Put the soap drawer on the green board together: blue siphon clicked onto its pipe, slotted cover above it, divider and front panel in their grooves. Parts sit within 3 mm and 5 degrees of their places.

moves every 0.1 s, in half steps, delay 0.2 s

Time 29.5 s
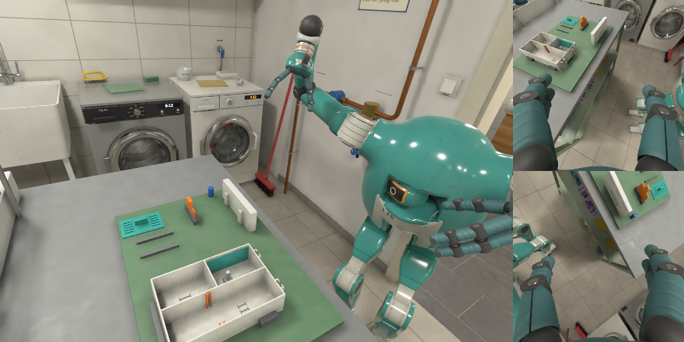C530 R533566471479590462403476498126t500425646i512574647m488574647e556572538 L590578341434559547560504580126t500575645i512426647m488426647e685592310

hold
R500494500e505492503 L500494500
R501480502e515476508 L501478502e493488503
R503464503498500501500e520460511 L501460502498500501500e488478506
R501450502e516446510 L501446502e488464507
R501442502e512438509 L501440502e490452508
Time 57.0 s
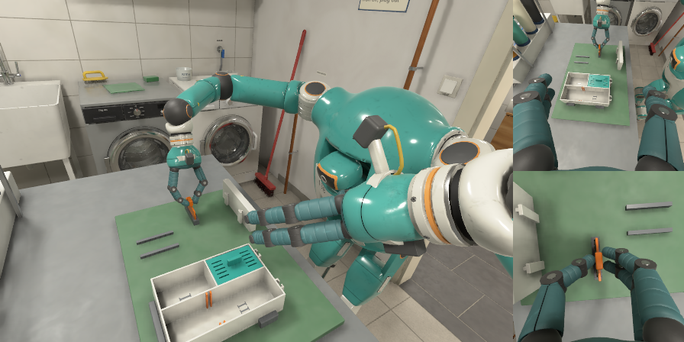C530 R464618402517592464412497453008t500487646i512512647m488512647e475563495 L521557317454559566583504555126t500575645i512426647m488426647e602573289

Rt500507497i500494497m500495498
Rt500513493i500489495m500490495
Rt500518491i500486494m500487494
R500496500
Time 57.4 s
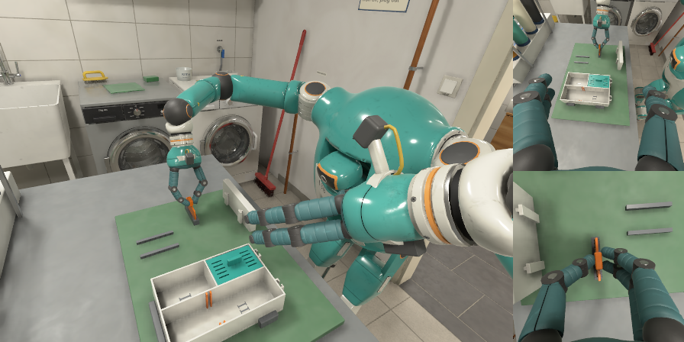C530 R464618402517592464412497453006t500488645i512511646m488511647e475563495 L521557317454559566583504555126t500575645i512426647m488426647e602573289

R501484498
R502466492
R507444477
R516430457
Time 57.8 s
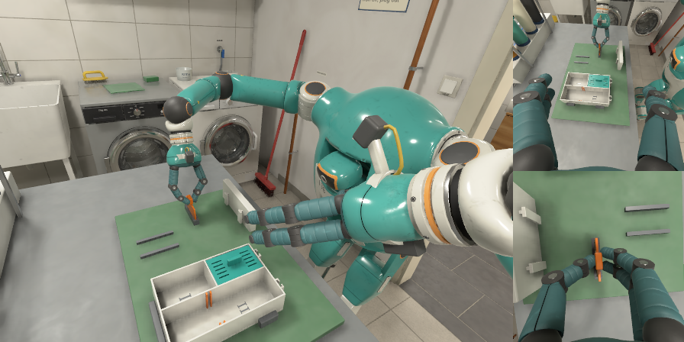C530 R464615401517592464412497453004t500489645i512511646m488510646e475562494 L521557317454559566584504555126t500575645i512426647m488426647e602573289

R525440434
R530458415498500499500e488482428
R533476407497500501500
R535486404
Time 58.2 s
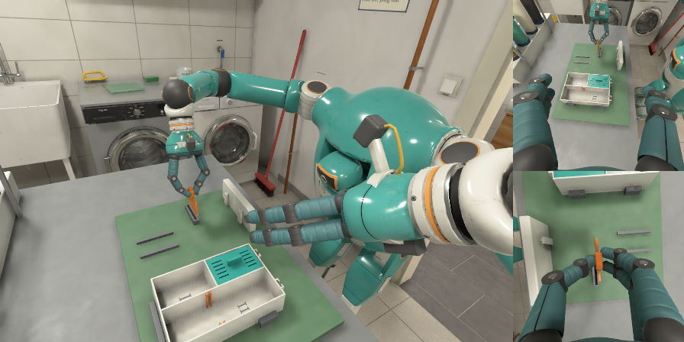C530 R469602388517591463412497453004t500489645i512511646m488510646e473558482 L521557317454559566583504555126t500575645i512426647m488426647e602573289

R535490404
R535494404497500501500
R535494404
R535494404
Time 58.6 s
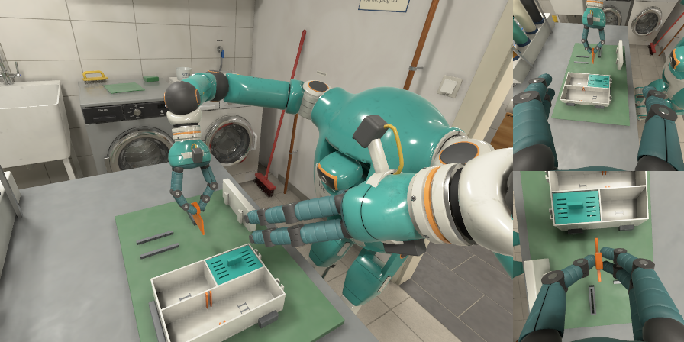C530 R477600367516591462412496453004t500489645i512511646m488510646e472557463 L521557317454559566584504555126t500575645i512426647m488426647e602573289

R535494404497500501500
R535494404496500503500
R534496406
R533502407
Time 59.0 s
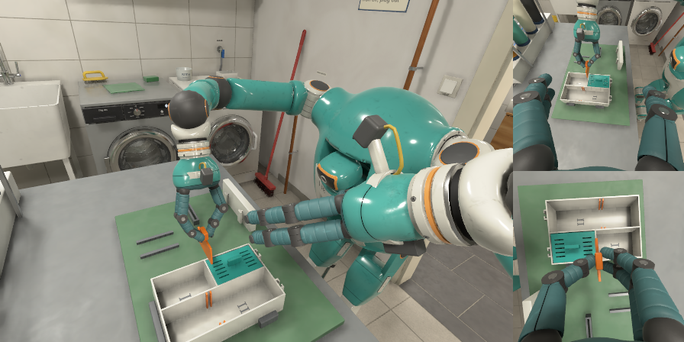C530 R484599346516591461412495453004t500489645i512511646m488510646e478556442 L521557317454559566584504555126t500575645i512426647m488426647e602573289

R528512418
R522520435
R514526462497500501500
R505524485
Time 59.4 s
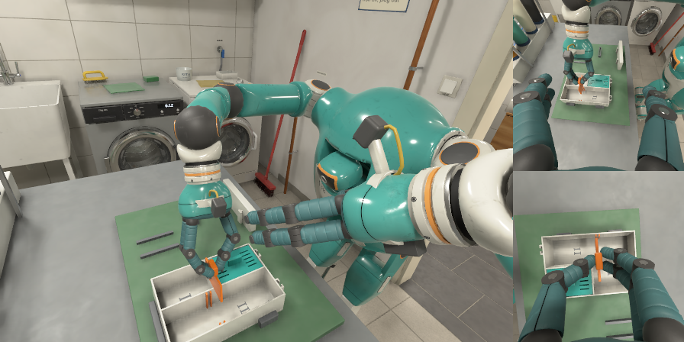C530 R491601328516591461412495453004t500489645i512511646m488510646e487557425 L521557317454559566584504555126t500575645i512426647m488426647e602573289

R499514497
hold
R502502501
hold
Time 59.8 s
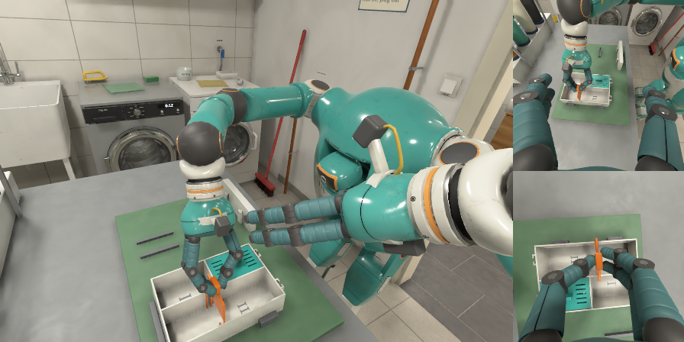C530 R491604326515590460412494453004t500489645i512511646m488510646e488559423 L521557317454559566584504555126t500575645i512426647m488426647e602573289

R499500502
hold
hold
hold
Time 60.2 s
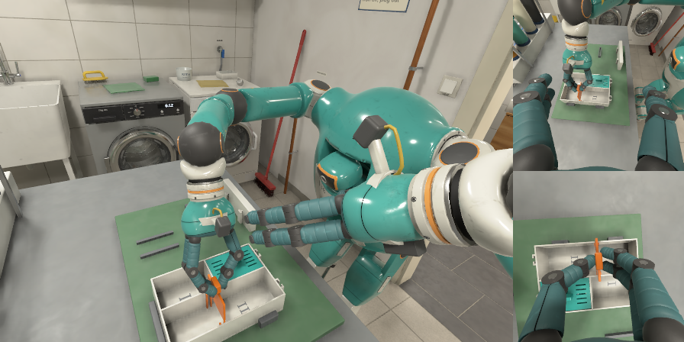C530 R491604326515590460412494453004t500489645i512511646m488510646e488559423 L521557317454559566583504555126t500575645i512426647m488426647e602573289

R500500500501502503500
R497502501502502505500
R497504501502502505500
R498508499
R500510500
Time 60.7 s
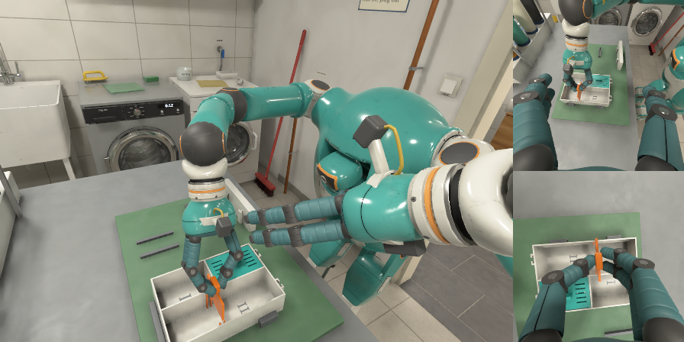C530 R491605326512591461412492454004t500489645i512511646m488510646e488558423 L521557317454559566583504555126t500575645i512426647m488426647e602573289

R500512500
R500510500
R500512500
R500508500
